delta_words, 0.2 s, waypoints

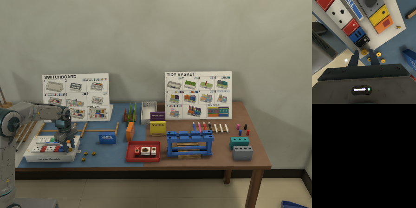R -478 990 1141, 0 100 0, 56 0 83, 32. Base. Camera 1064, -1 54 84, 100 2 0

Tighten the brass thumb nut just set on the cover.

R down 2 ccw 32 B500500500
